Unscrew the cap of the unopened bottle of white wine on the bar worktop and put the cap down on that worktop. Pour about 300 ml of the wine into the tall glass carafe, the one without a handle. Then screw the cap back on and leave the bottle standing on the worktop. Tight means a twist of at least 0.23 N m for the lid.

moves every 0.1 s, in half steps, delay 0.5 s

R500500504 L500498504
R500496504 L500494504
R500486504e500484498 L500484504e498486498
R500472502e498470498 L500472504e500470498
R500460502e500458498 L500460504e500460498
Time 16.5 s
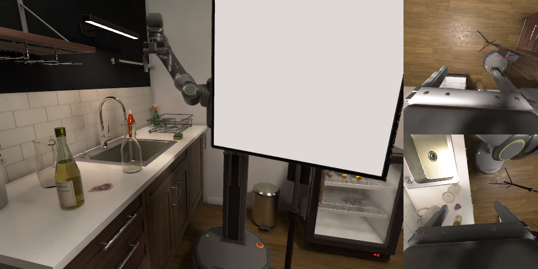C514 R444489511500600500596500473110e439453581 L655490415500600500404500527110e648452486

R500452504e506454499 L500452504e494456495
R500450504e508452497 L500448502e490454495
R498452504e506454497 L498450502e492456495
R498456502e504456498 L498454504e496458498
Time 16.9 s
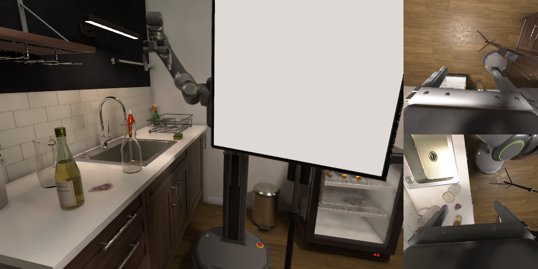C514 R444486511500600500596500473110e439449581 L655486416500600500404500527110e648449486

R500462502e500460498 L500460504e500460500
R500462504e498460500 L500462504e500460498
R500458504e500458498 L500458504e498458498
R500458504e500458498 L500458504e498458498
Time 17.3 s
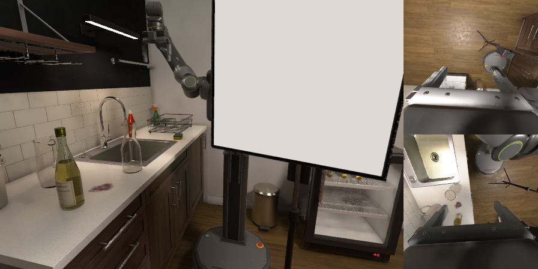C514 R444475511500600500596500473110e440439581 L655476415500600500404500527110e647439486

R500460504e500458498 L500458504e498458498
R500460504e500458498 L500458502e498458498
R500458504e500458498 L500458502e498458498
R500462504e498460498 L500460504e500460498
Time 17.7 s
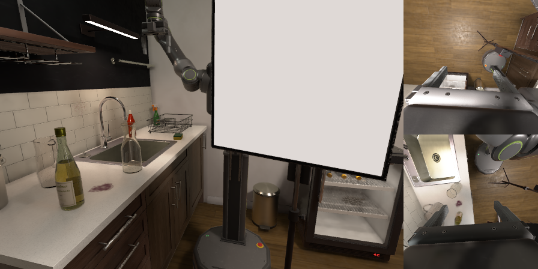C514 R444466510500600500596500473110e440430581 L655467416500600500404500527110e647430486

R500472504e490466499 L500470504e506464501
R498484504e490478497 L498484504e504476500
R498494502 L498494504
hold
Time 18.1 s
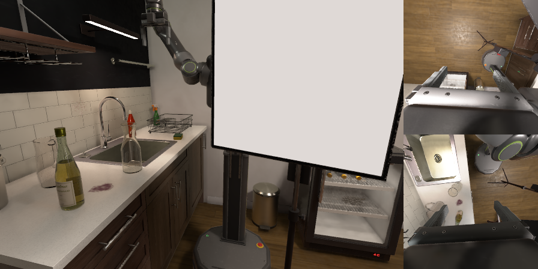C514 R444457511500600500596500473110e440421581 L655458415500600500404500527110e647421486

hold
hold
hold
L500500504
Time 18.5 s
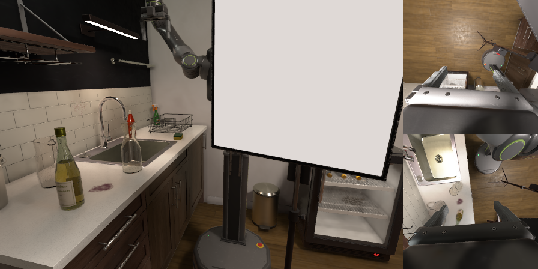C514 R444453511500600500596500473110e439417581 L655454416500600500404500527110e648416486

L502510504500500504500
L504530504501502508500
L504556502503506514500
L502578502504508520500
L496596504506508527500
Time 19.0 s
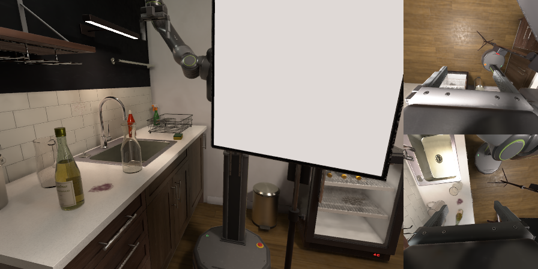C514 R444453510500600500596500473110e439417581 L655454415500600500404500527110e648416486

L485610507505508531500
L471618510505510535500
L456620516503512536500
L442616521503512540500
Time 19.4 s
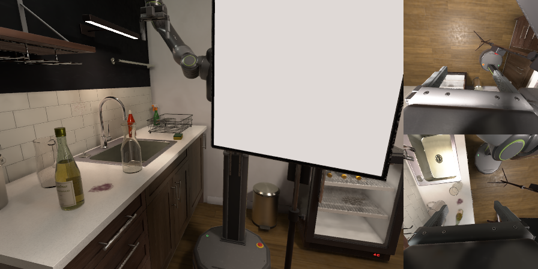C514 R444453511500600500596500473110e439417581 L655463415492600502405492529110e655423486

L427608526502512542500
L419596529501512540500
L413580531499510538500
L413564531499508536500
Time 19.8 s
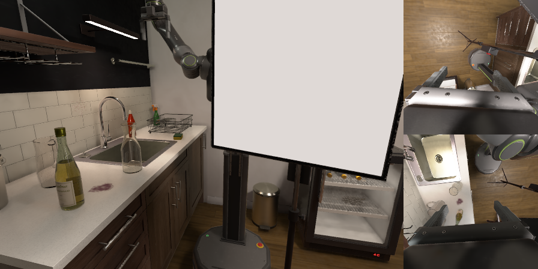C514 R445453510500600500596500473110e439417581 L651488416468595507412468535110e669441486

L419546531499508534500
L431532526499508530500
L446522521500504522500
R500500504 L462512517499502514500
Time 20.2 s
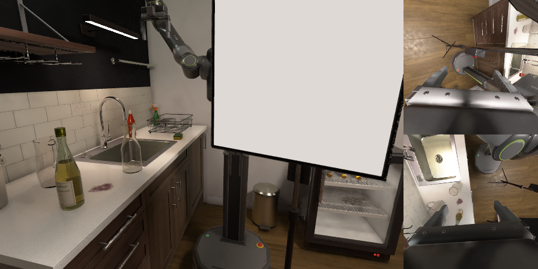C514 R445453510500600500596500473110e439417581 L635511421442580512430443542110e678461486

L479504512499502508500
hold
hold
hold
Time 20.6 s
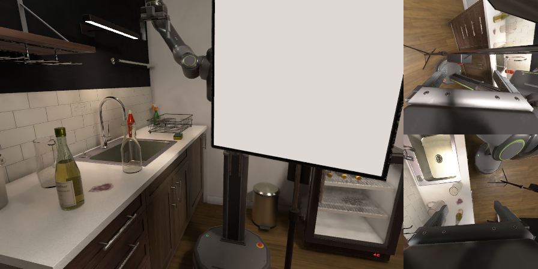C514 R444453510500600500596500473110e439417581 L619522426425564516448428546110e681480487

hold
hold
L499496506
hold
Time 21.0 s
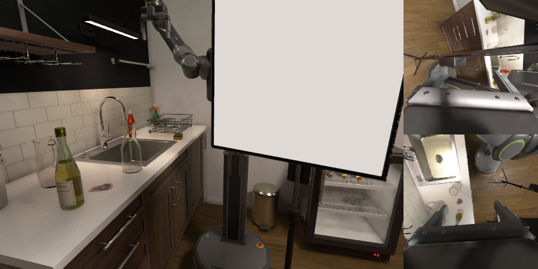C514 R445453510500600500596500473110e439417581 L615523427422560517452426547110e681483487

hold
hold
R498500502
R499504494496500496500 L500498504
R502510482493500491500
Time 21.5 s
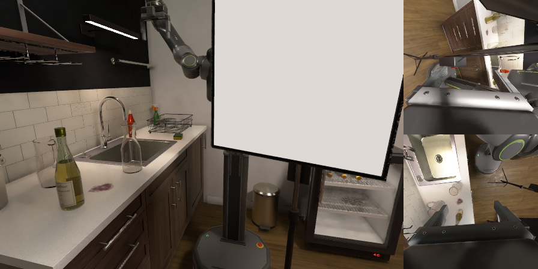C514 R445453510500600500596500473110e439417581 L615523428422560517452426546110e681481488

R503516468489502485500
R504522454484504479500
R507526440480506472500
R512528431477508466500
R515528421475512460500
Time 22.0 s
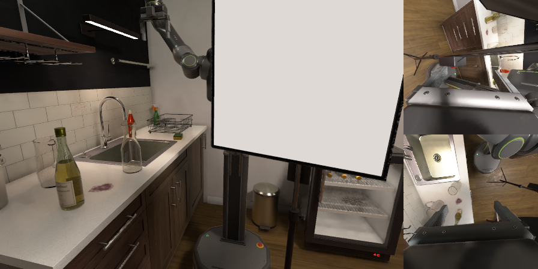C514 R445454508503600498596496473110e437417580 L615523428422560517452426547110e681481488

R518526413474516454500
R518522407472522447500
R514516405473528439500
R506512404476532434500
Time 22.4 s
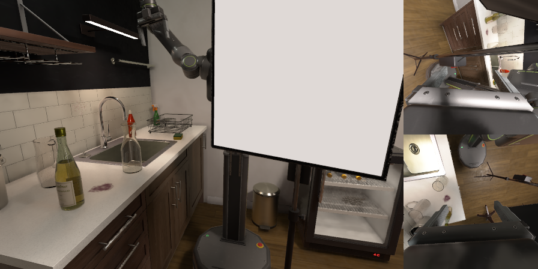C514 R447459497519597486593477471110e431420577 L615523428422560517452426547110e681481488

R494508403478538430500
R478506406480544426500
R462508410485550422500
R441516419489554421500
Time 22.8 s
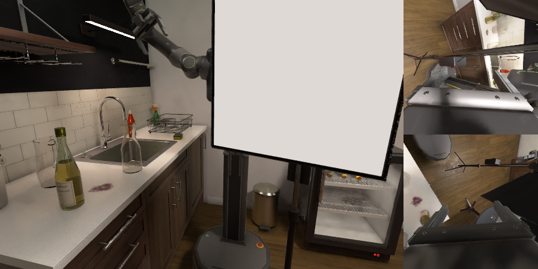C514 R451465474553575461568435467110e414435568 L615523428422560517452426547110e681481488

R424528429495556421500
R409542442499556422500
R399558455501556422500
R392576471505558424500
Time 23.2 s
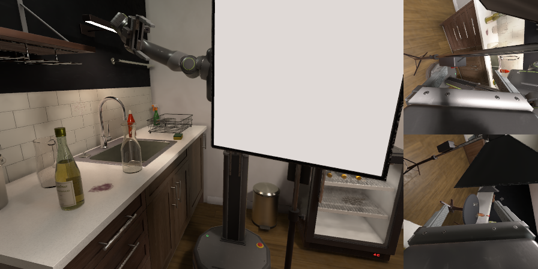C514 R447467453567534434511407464110e402456562 L615523428422561517452426547110e681481488

R393590487508556430500
R400602501510554435500
R410608514511550439500
R424606525511546447500
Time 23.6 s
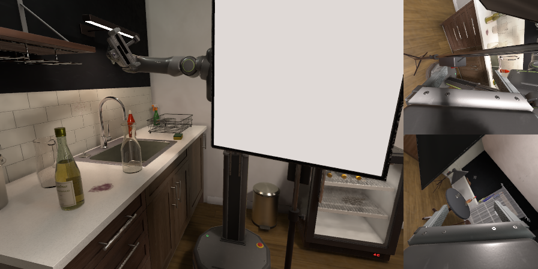C514 R428476438543499410445421475110e398482561 L615523428422561517452426547110e681481488

R437602531512540455500
R449594534511534461500
R461580533509530467500
R473562528508524475500
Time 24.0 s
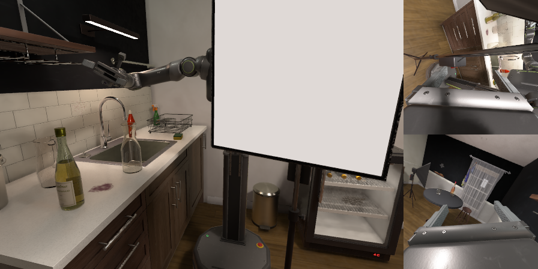C514 R406498436501495400408460501110e401505564 L615523428422561517452426547110e681481488

R484542521505516484500
R493522513503508492500
hold
hold
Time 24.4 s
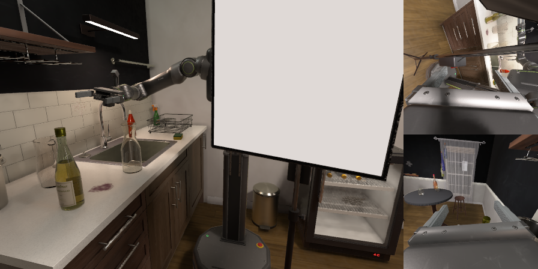C514 R395519442475506403404489525110e407517568 L615522428422561517452426547110e681481488

R500498504
hold
R502500504 L501502506500500500497
R505504506500504498500 L501512510
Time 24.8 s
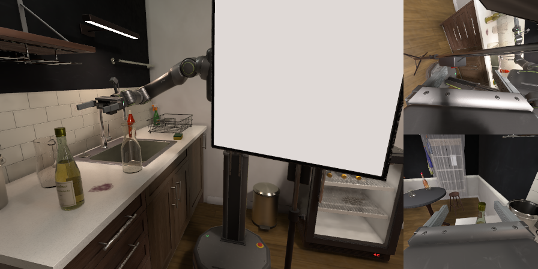C514 R393525444468511406405495532110e409520570 L615523428422561517452426547110e681481488

R513510511500510498500 L501528516498500502493
R523518516500516498500 L502552528498498504500
R530526521500522496500 L501572538499498506495
R532532521501524494500 L502582544499498506500
R529538519501526494500 L502586548497496506496
R519546512500528496500 L501586552495496506500
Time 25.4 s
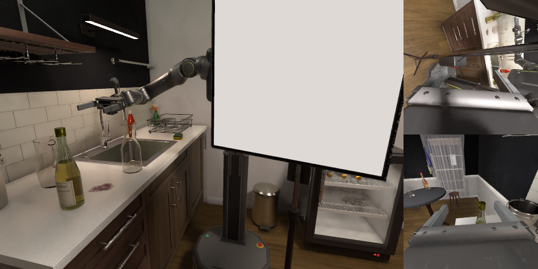C514 R393526445466512407406496534110e410523570 L615525428422560517452426547103e681482489

R512552505500526496500 L498586552495496506496
R502560498500526496500 L493584554495496506500
R495566492502526496500 L489582555495494506495
R489570485502524496500 L483580555495494506500
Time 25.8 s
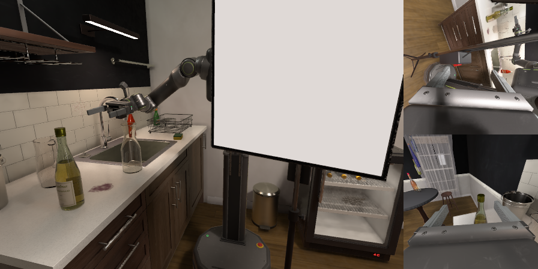C514 R400533449452513414413499549110e423541568 L615541436419557515455424547094e683490496

R486570481500524496500 L475580554495496506495
R484570479500522496500 L469578552495494506500
R482570476502520496500 L463578551495494506496
R480568474502520496500 L458576549495496506500
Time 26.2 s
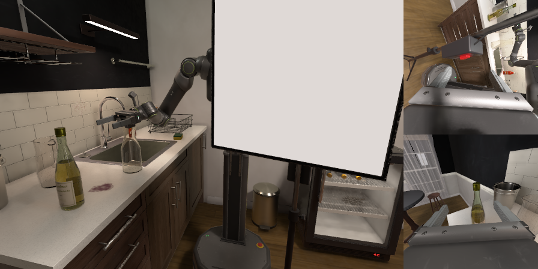C514 R402543449437515424423501564110e438555561 L614558446416554510457423548090e682502505

R480566474502520498500 L452576544494496503496
R476564472502518498500 L448574542496494504500
R470562471502516498500 L444572539496496504496
R466554473502514498500 L439572537496496504500
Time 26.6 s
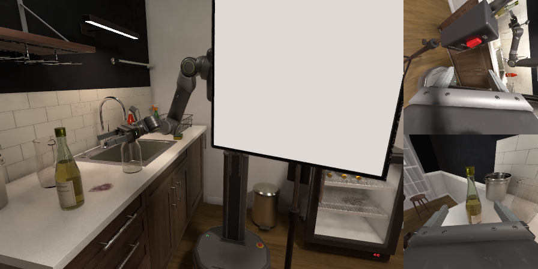C514 R399560444424518438437501578110e455565547 L608578459413549504459423548076e673525523

R466546475502510498500 L435570533498496504495
R471532481500506498500 L435570531498498502500
R481518490500504498500 L433568528498498502500
R492506497 L434562524
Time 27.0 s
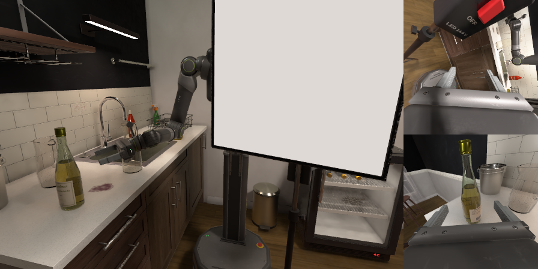C514 R394575437416520450449501586110e459565534 L597595468411545499460423550068e658542535

L440554521498500502500
L457540514
L473524508500500500497
L488510503
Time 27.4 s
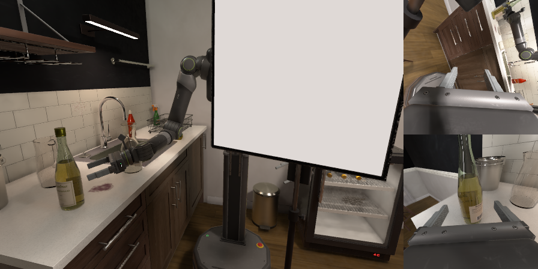C514 R387584432413521456455500589110e457563525 L583611474410543495461423551063e639554541

L498502502
hold
hold
R500498502
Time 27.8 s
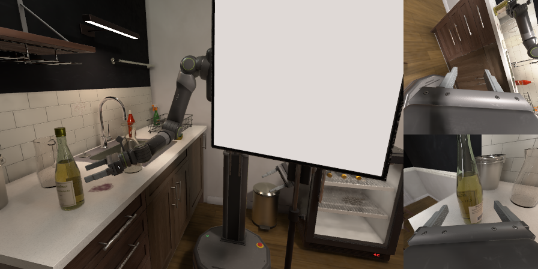C514 R387585431413522456455500589110e456563525 L571622478409541494462423551063e627560542

hold
hold
hold
hold
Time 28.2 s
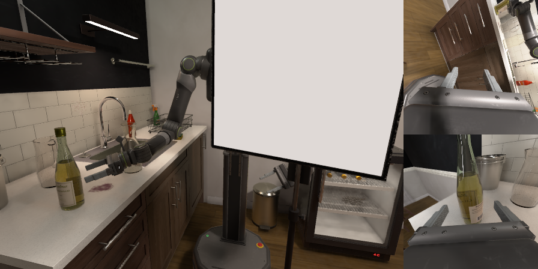C514 R387585431413522456455500589110e456563525 L570623478409542495462423551060e626560542

hold
R502496502 L502500500
hold
L502500500
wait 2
R496500500
R486502495500500502496
R475504488
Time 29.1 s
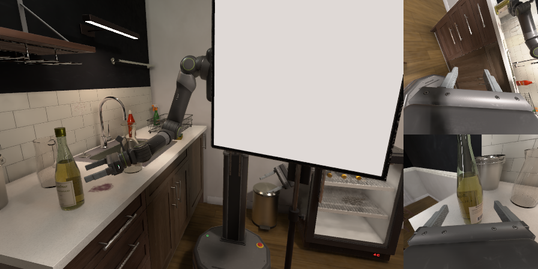C514 R387584431413522456455500589110e456563525 L570623478409542495462423551060e627560542

R463508485500500500493
R455510482
R456512480
R458510480
R461508483
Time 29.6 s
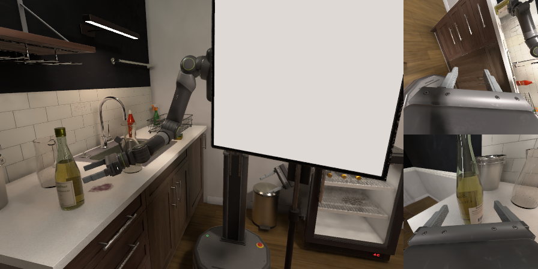C514 R384585430413521456455500589110e455562522 L570623478409542495462423551060e627560542

R473506488
R484502495
R494500497
hold
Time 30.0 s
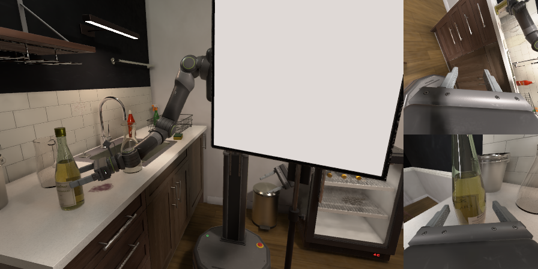C514 R374588425413521456455500589103e449557515 L570623478409542495462423551060e627560542

hold
R502498504500500502460
R502498502500500502460
R502498502500500500460
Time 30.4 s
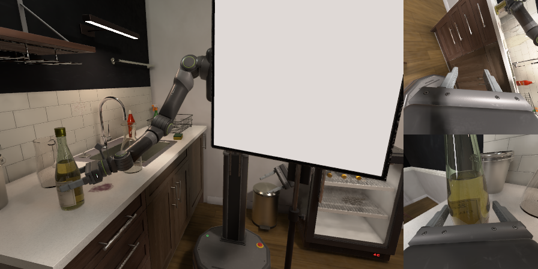C514 R369589423413522456455500589103e446554510 L570623478409542495462423551060e627560542

hold
R502498504500500500460
R502498502500500500460
R502498502500500500490
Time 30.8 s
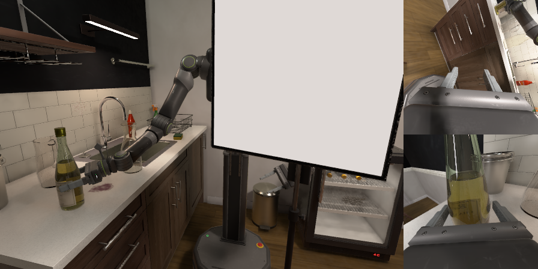C514 R369589423413521456455500589103e446554510 L570623478409542495462423551060e627560542

R502498502500500500490
R502496502500500500490
R502490502
R502480502
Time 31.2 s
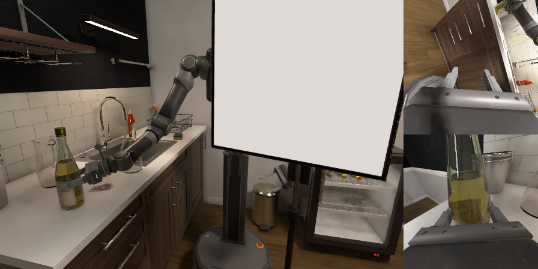C514 R369589423413521456455500589077e446554510 L570623478409542495462423551060e627560542

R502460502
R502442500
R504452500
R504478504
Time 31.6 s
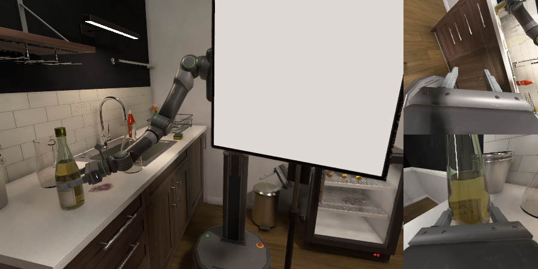C514 R370589423413521456455500589077e446554510 L570623478409542495462423551060e627560542

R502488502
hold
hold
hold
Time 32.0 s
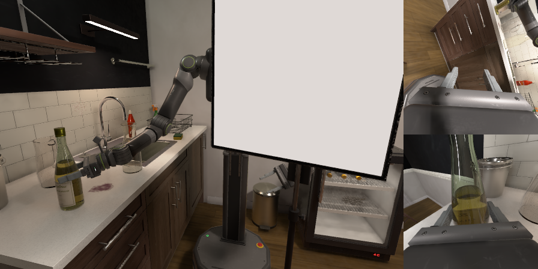C514 R370581423413521456455500589079e445555513 L570623478409542495462423551060e627560542

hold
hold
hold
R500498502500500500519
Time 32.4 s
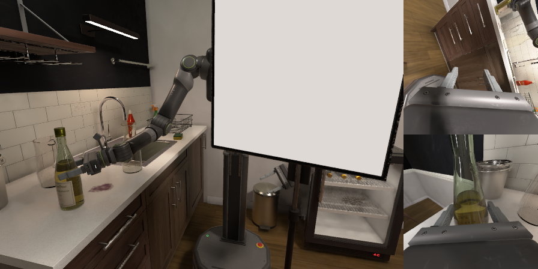C514 R370580423413521456455500589078e445555514 L570623478409542495462423551060e627560542

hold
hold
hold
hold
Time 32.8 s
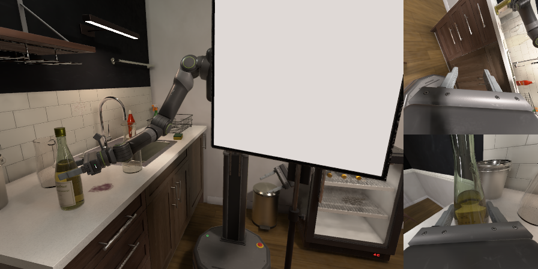C514 R370580423413521456455500589075e445555514 L570623478409542495462423551060e627560542

hold
R502498502
R502506502
R502516502
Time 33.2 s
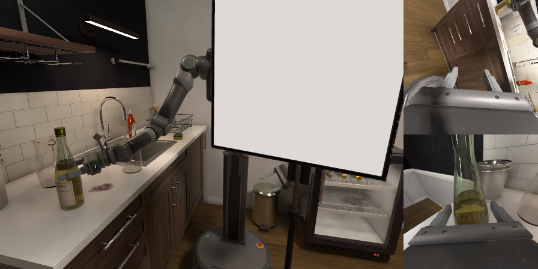C514 R369580423413521456455500589094e445555513 L570623478409542495462423551060e627560542

R502530502
R500538502
R500532502
R502520500
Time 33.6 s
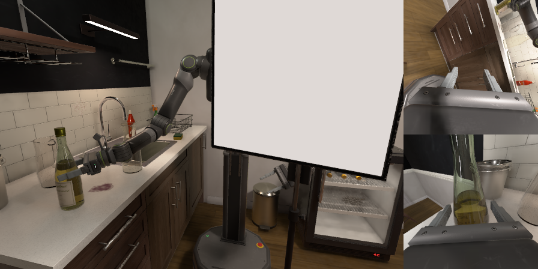C514 R369580423413521456455500589094e445555513 L570623478409542495462423551060e627560542

R502508502
R502502502500502500500
hold
R502498502500500500460
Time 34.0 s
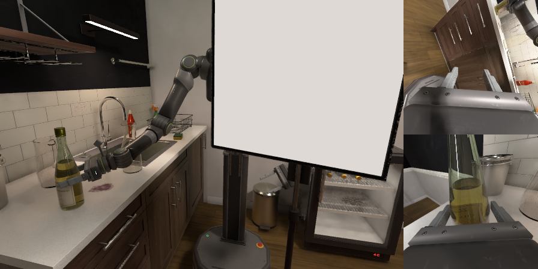C514 R369588423413521456455500589094e446554511 L570623478409542495462423551060e627560542

R502496502500500500460
R502496502500500500460
hold
R502498502500500500460
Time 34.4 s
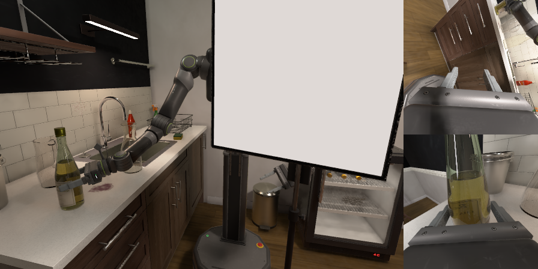C514 R369589423412521457456500590094e446554509 L570623478409542495462423551060e627560542

R502498502500500500490
R502498502500500500490
R502490502500500500490
R502480502
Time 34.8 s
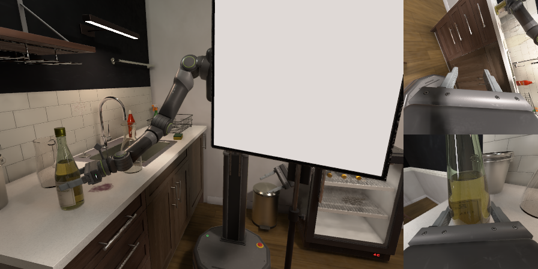C514 R369589423412521457456500590077e446554509 L570623478409542495462423551060e627560542

R500462502
R500444500
R504446500
R508456503
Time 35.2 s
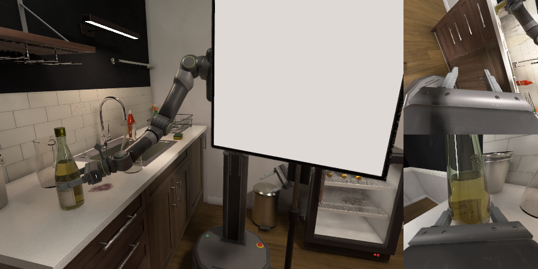C514 R369589423412521457456500590077e446554510 L570623478409542495462423551060e627560542

R506472503
hold
hold
hold
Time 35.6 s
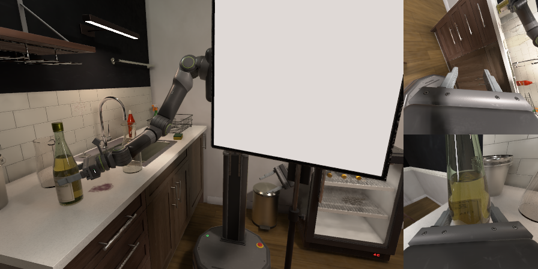C514 R369583423412522457456500590077e445554512 L570623478409542495461423551060e627560542

hold
hold
R506488505
R508486505
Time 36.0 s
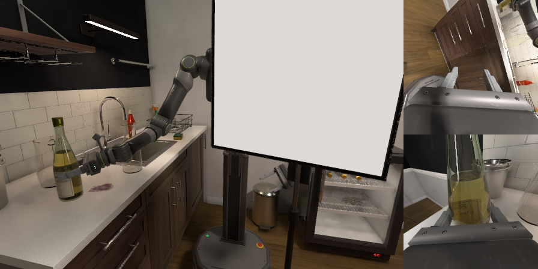C514 R369580423412522457456500590077e445555513 L570623478409542495461423551060e627560542

hold
hold
R506490501 L502502502500500500497
R518486496500498504500 L492510505
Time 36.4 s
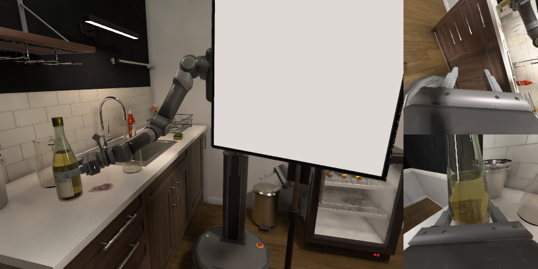C514 R369580423412522457456500590077e445555514 L570623478409542495461423551060e627560542

R533480487501494506500 L475520508
R559476473503490508500 L453536510502502502500
R580472461503486512500 L435548512
R594476454503482514500 L421554509500502500500
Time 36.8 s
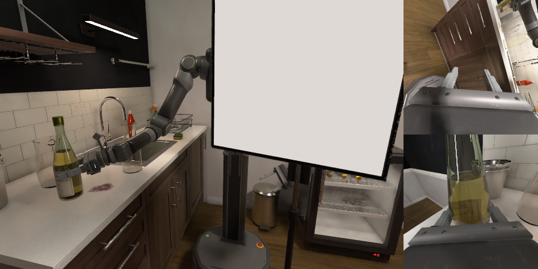C514 R369579423412522457456500590077e445555514 L570623478409542495461423551060e627560542

R598480452503480514500 L415556505500504498500
R602486455503480514500 L410552496502506498500
R602492455505480514500 L409546490502506496497
R604498457507478513500 L409538480503508494500
